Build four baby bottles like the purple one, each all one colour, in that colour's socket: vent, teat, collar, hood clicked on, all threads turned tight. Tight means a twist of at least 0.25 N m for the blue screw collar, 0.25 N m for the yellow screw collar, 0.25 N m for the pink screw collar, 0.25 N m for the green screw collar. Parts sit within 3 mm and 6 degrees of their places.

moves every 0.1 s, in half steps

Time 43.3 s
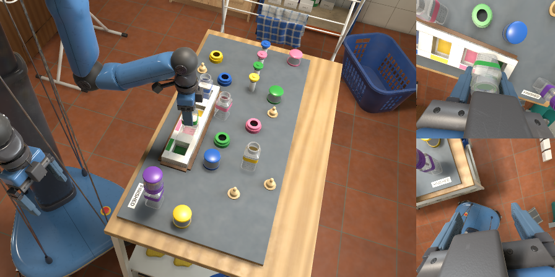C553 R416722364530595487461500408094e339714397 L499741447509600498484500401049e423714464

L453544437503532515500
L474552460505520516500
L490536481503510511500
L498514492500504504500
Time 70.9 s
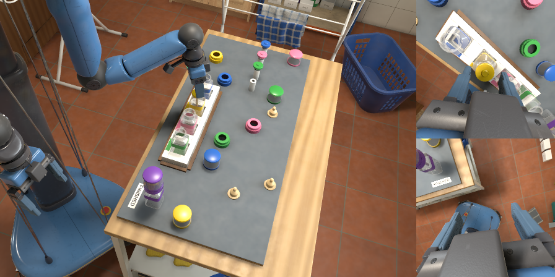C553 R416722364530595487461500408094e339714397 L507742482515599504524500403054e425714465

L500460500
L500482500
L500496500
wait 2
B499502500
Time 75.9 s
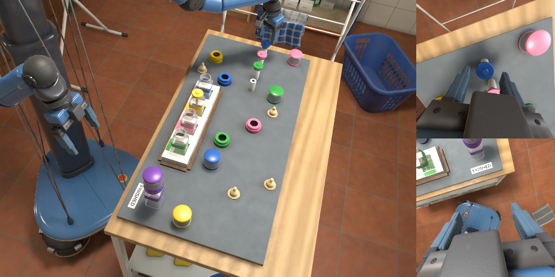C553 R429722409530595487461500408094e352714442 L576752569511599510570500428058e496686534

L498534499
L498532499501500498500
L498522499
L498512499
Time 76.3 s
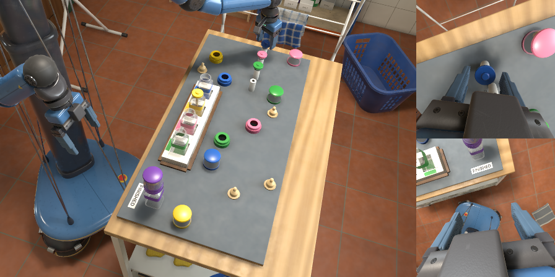C553 R429722409530595487461500408094e352714442 L576759569511599511570500428058e496686534

hold
hold
L500498500500498500475
hold
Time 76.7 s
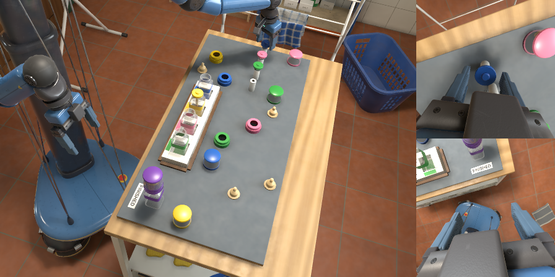C553 R429722409530595487461500408094e352714442 L576759569511599511570500429058e496686534

L502500501500500500500
hold
L500498500
hold
hold
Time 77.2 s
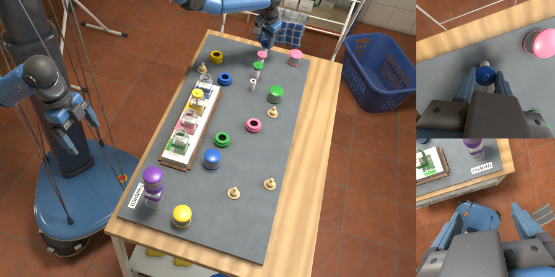C553 R429722409530595487461500408094e352714442 L576759569511599511570500429038e496686534

hold
L500466500
L498430499
L496408495499502502500
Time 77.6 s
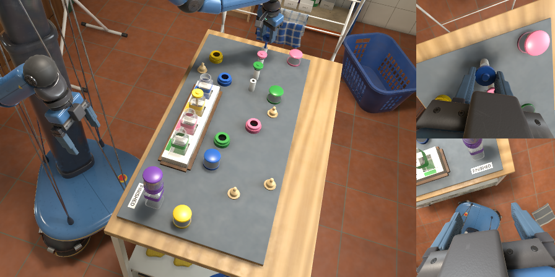C553 R429722409530595487461500408094e352714442 L576749569511599511570500428038e495688533

L486404488499504502500
L467418465499508502500
L445444442499514502500
L431468427501516503500
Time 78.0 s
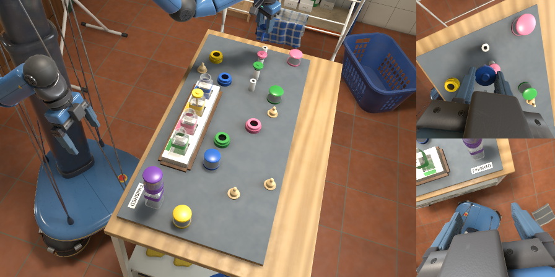C553 R429722409530595487461500408094e352714442 L567733560512599510564500423038e489694529

L423484420501518503500
L421490419499518502500
L421492419500518500500
L422492422499518497500
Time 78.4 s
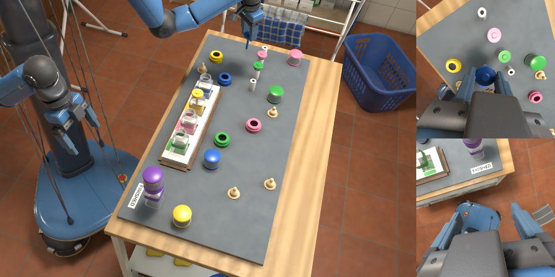C553 R429722409530595487461500408094e352714442 L550731542514599509553500415038e474705520

L422492422501518494500
L421492424502518492500
L421492424501518489500
L421492424500518491500
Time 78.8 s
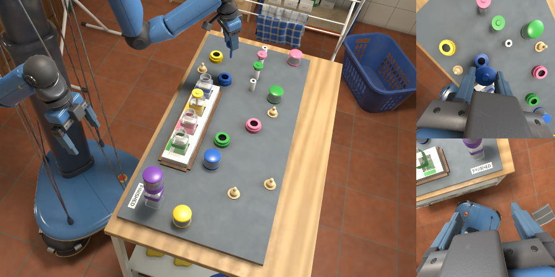C553 R429722409530595487461500408094e352714442 L533728525523597508541498409038e454712512

L421492424499518493500
L421494424498518495500
L423496425499518497500
L438504435499516502500
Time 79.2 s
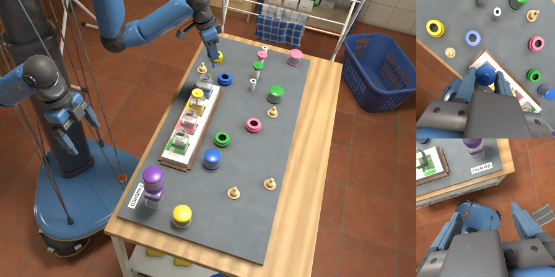C553 R429722409530595487461500408094e352714442 L516727509527596505528497404038e435714509

L455514450500512504500
L474514472498508503500
hold
L500500500499500502500
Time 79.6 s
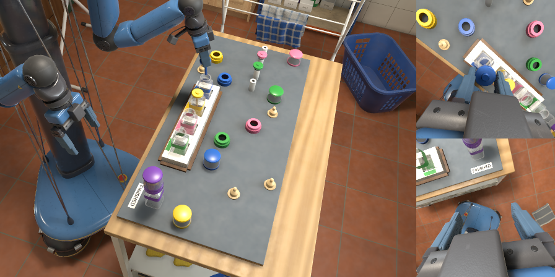C553 R429722409530595487461500408094e352714442 L512729504526597503524496403038e429714510

hold
L500500500
L500504500
L501518498502500505500
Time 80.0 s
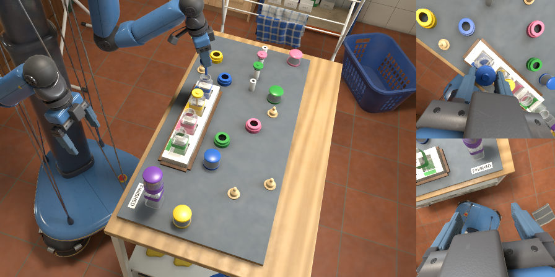C553 R429722409530595487461500408094e352714442 L512730504525597503524497403038e430714510

L502534497500500512500
L506550497501500514500
L507558499501498514500
L504550500
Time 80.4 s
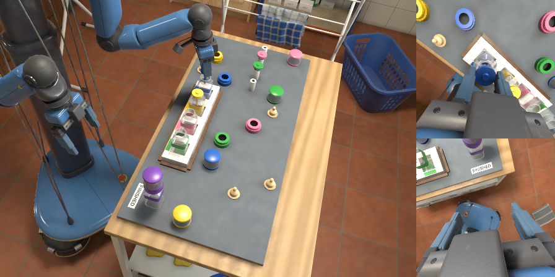C553 R429722409530595487461500408094e352714442 L513741503514599504525500403038e432714510

L500538500
L498528499
L498518499
L498510499
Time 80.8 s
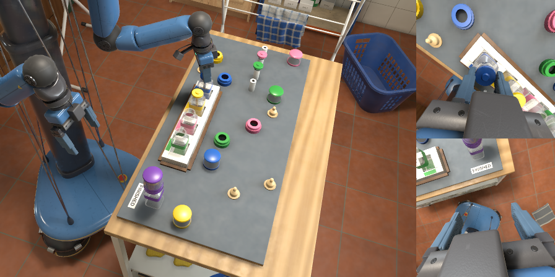C553 R429722409530595487461500408094e352714442 L513746503515599504525500403038e429714510

hold
hold
L500500500499502502516
hold
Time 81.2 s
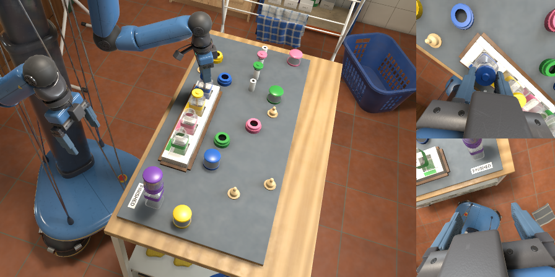C553 R429722409530595487461500408094e352714442 L513747503514599504524500403038e429714510

L500500500500500500500
hold
hold
hold
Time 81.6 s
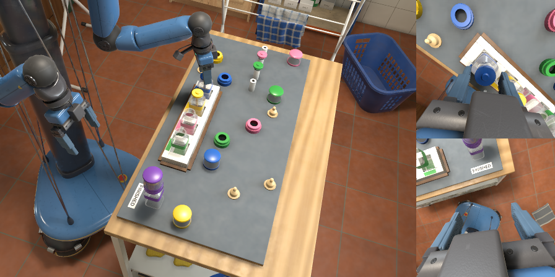C553 R429722409530595487461500408094e352714442 L513747503515599504525500403054e429714510

L504484505
L510458510
L528456523500496500504
L555478545500492500500
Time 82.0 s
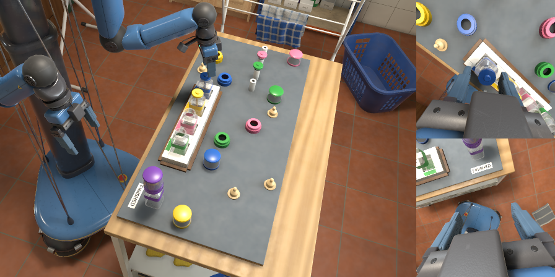C553 R429722409530595487461500408094e352714442 L518740507515599504527500404054e435714509

L571498561500492500500
L576512565502490501500
L576520565502490501500
L576520565500490500500
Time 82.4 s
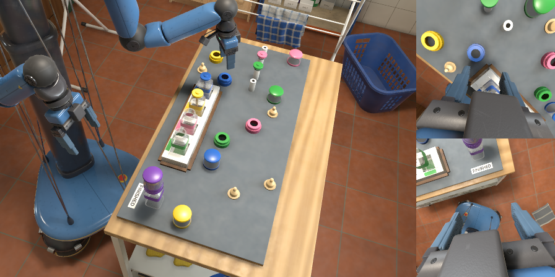C553 R429722409530595487461500408094e352714442 L535743522513599505534500406058e450713511

L576518565500490500500
L574520564501490498500
L577520564501490498500
L577520564501490498500
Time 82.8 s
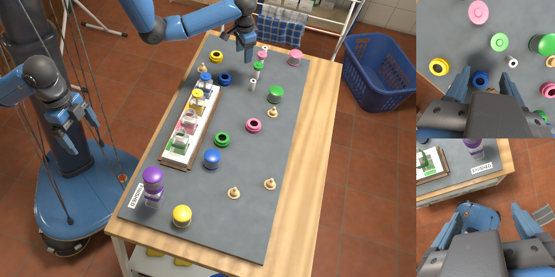C553 R429722409530595487461500408094e352714442 L551747536513599506541500409058e466709516

L577520564501490498500
L575520563501490498500
L569518557501492498500
L558514548501494498500
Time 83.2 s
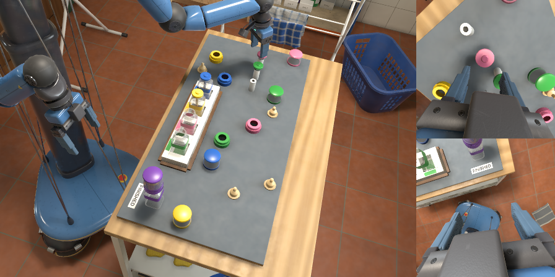C553 R429722409530595487461500408094e352714442 L567751550513599507547500412058e481701523

L539510533500494500500
L517504514
L502500501501500498500
hold
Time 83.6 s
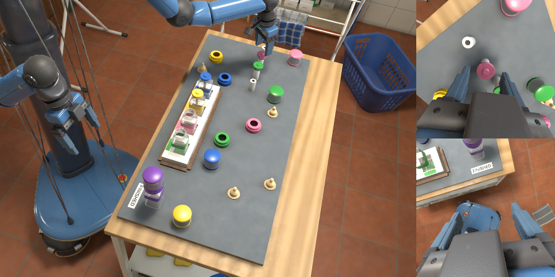C553 R429722409530595487461500408094e352714442 L571752553513599507549500413058e487696525

hold
L501518498
L501536498
L499534497
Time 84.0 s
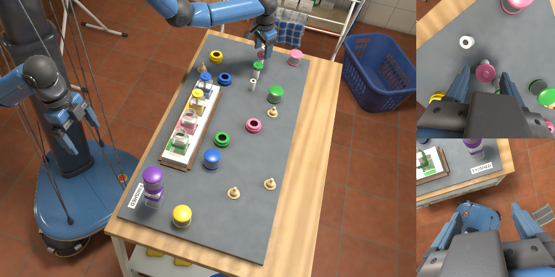C553 R429722409530595487461500408094e352714442 L571756552513599507548500413058e487697525

L498522499501500498500
L498510499
L498502499
hold
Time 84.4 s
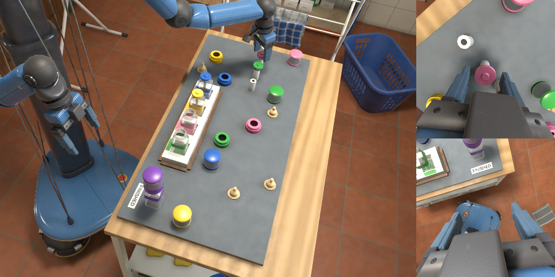C553 R429722409530595487461500408094e352714442 L570759552513599508548500413058e486697525

L500500500500500500475
hold
hold
hold
hold
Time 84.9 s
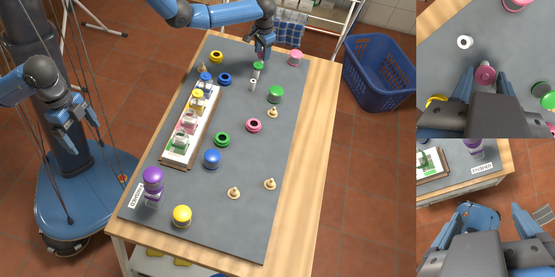C553 R429722409530595487461500408094e352714442 L570760552513599508548500413040e486697525

hold
hold
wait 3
L500470500500498500500
L500436500
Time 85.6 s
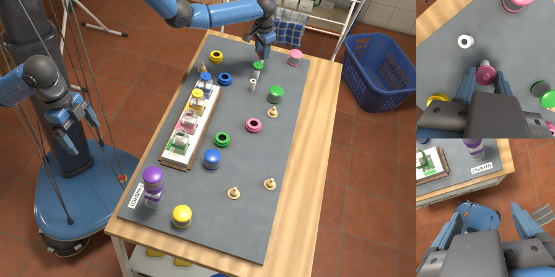C553 R429722409530595487461500408094e352714442 L570757552514599508549500413039e486697525

L498414499499500502500
L492408493499502502500
L477416471499510502500
L460436448499518502500
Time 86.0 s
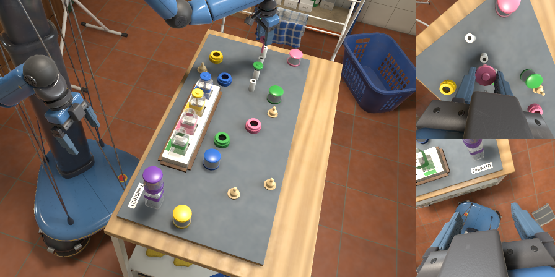C553 R429722409530595487461500408094e352714442 L569740551514599507548500412039e485698524

L447462431500522500500
L438482422500526500500
L436490418499526502500
L436492418499526502500
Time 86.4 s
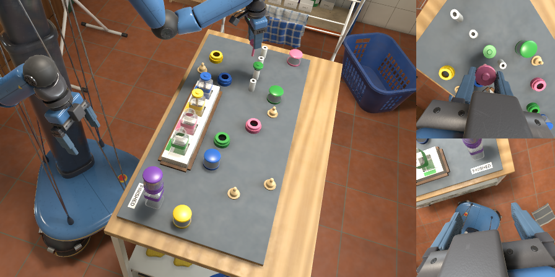C553 R429722409530595487461500408094e352714442 L557732535515599505531500405039e475705517

L435492420501528498500
L435492420501526494500
L434492422499526493500
L433492423499526493500
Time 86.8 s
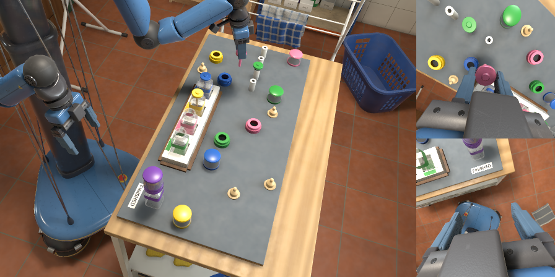C553 R429722409530595487461500408094e352714442 L541729515520598502510500400039e460711511

L434492422500526491500
L434492422499526493500
L434492422498526495500
L435492420498528495500
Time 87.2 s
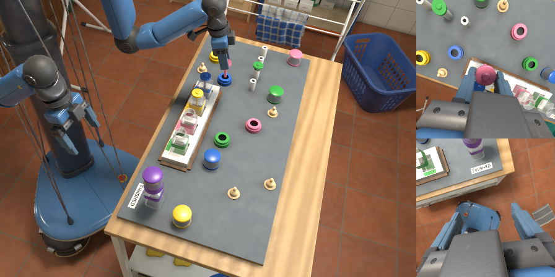C553 R429722409530595487461500408094e352714442 L527727498526597498490500401039e445714508

L435492420497528496500
L435492420497528498500
L435492420497528498500
L433492419497528498500
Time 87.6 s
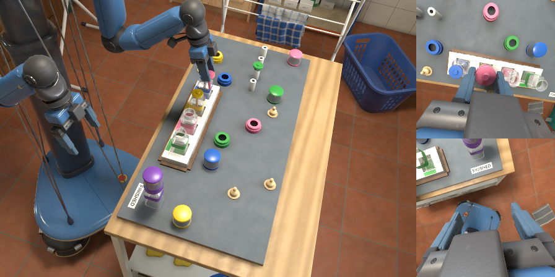C553 R429722409530595487461500408094e352714442 L512725480528596491469500405039e435714509

L433494419497528498500
L438500422497528501500
L457518437501522507500
L476534457505514512500
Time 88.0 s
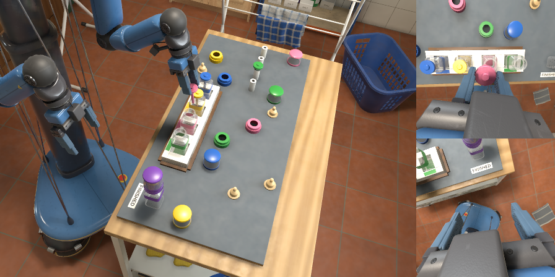C553 R429722409530595487461500408094e352714442 L500726464524596485452499412039e432714511

L489526478
hold
hold
hold
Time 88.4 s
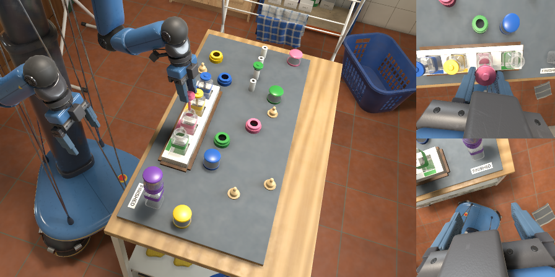C553 R429722409530595487461500408094e352714442 L499729461521597486449499414039e433714511

hold
hold
L504518497504500505500
L506536494509500509500
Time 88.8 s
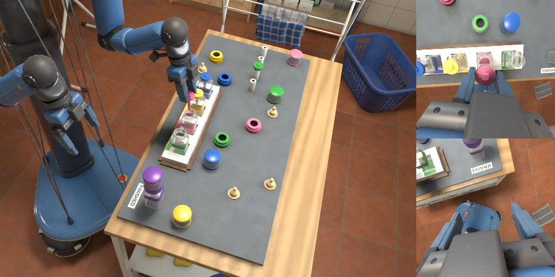C553 R429722409530595487461500408094e352714442 L499731461519597487449499414039e433714511

L506550494509500509500
L505558496507500508500
L502552497504502505500
L500538500
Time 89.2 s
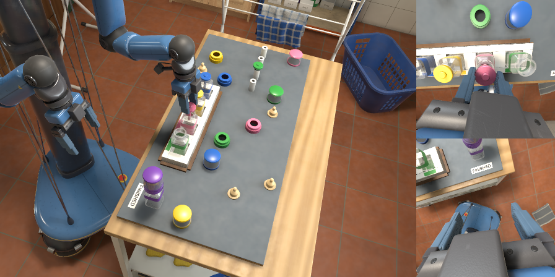C553 R429722409530595487461500408094e352714442 L500742460513599493449501414039e434714510

L499526502500500500500
L497520501
L498512499
hold
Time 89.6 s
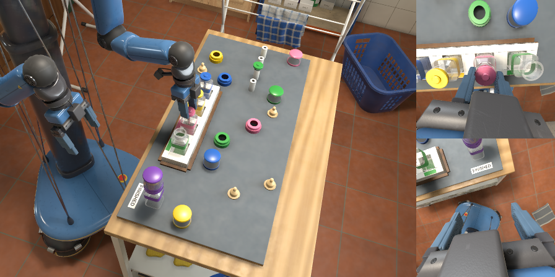C553 R429722409530595487461500408094e352714442 L500747460513599493449501414039e432714511

hold
L502500501500500500516
hold
hold
hold
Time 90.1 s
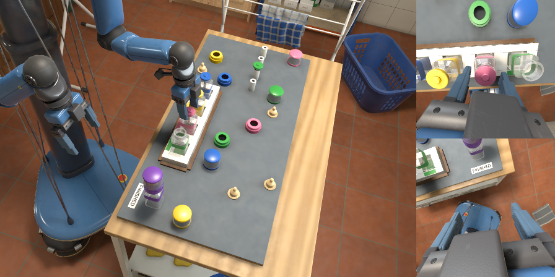C553 R429722409530595487461500408094e352714442 L500747460513599493449501414055e432714511

hold
hold
L503484504
L509456509
L526452528499502502504
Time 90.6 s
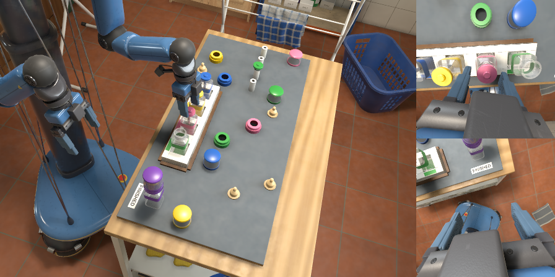C553 R429722409530595487461500408094e352714442 L501742461513599493449501414055e434714510

L549472555499506502500
L565492573500508500500
L567506577500508500500
L569512578500508500500
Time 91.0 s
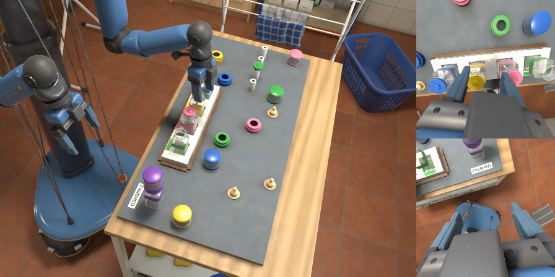C553 R429722409530595487461500408094e352714442 L513739476512599491444499417059e439714508

L569512578501508498500
L569512578503506499500
L567514577503506499500
L569514578501508498500
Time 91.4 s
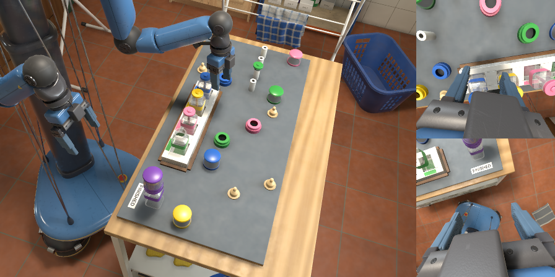C553 R429722409530595487461500408094e352714442 L528742493511599491440499420059e448713508

L569514578501508498500
L569514578500508500500
L567512577500508500500
L569512578503508499500
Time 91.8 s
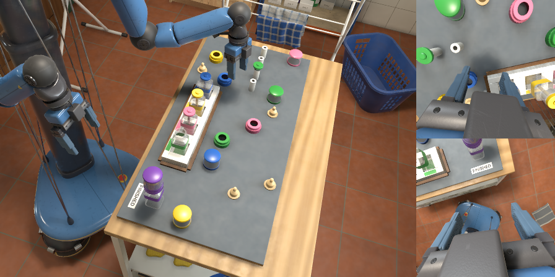C553 R429722409530595487461500408094e352714442 L543745510511599489435499424059e461711511

L569512578503508499500
L567512577501506498500
L567514577501506498500
L560518568501506498500
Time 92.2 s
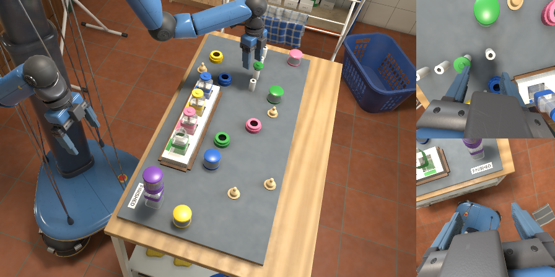C553 R429722409530595487461500408094e352714442 L559748528510599489431499428059e475704518

L548524554501506498500
L530522533
L512510511
L502502501
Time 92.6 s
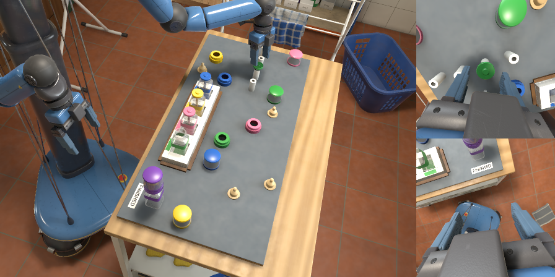C553 R429722409530595487461500408094e352714442 L566752536510599489429500430059e482700522

hold
hold
L498518499
L498534499
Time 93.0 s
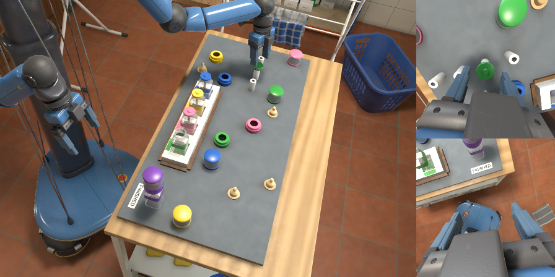C553 R429722409530595487461500408094e352714442 L565754536511599489429500430059e482700522

L498532499500502500500
L500522500
L498512499
hold
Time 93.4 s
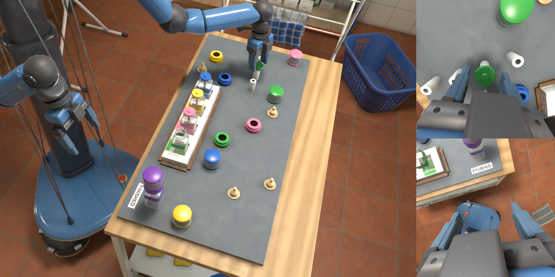C553 R429722409530595487461500408094e352714442 L565759535510599489428500431059e482701522

hold
L500498500500500500475
hold
hold
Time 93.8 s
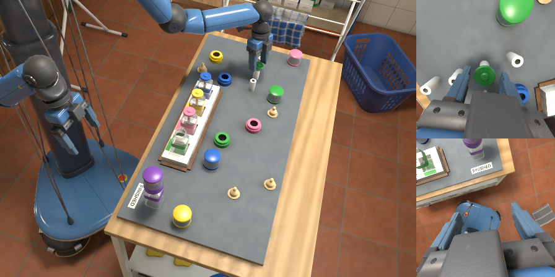C553 R429722409530595487461500408094e352714442 L565759535510599489428500431049e482701521

hold
hold
hold
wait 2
L500470500
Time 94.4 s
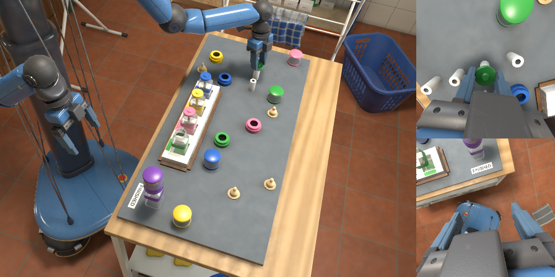C553 R429722409530595487461500408094e352714442 L565759535511599489428500431038e482701521

L500436500499498502500
L499410497
L492404489
L475416467
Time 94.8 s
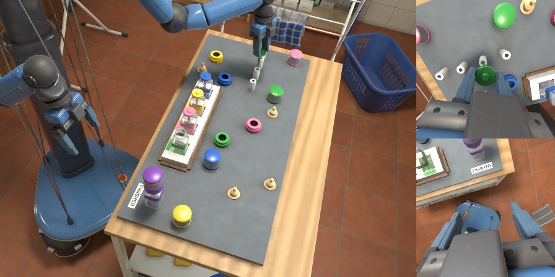C553 R429722409530595487461500408094e352714442 L565742534511599489429500430038e483700521

L456438443
L444464425
L437484416499500497500
L434492417499500493500
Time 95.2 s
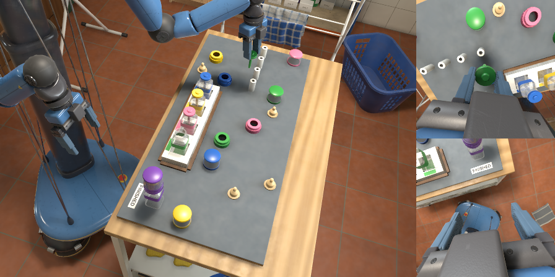C553 R429722409530595487461500408094e352714442 L552732517513599490429502430038e474706515

L433492419499502490500
L433492419498502492500
L433492419497500494500
L433492419497500494500
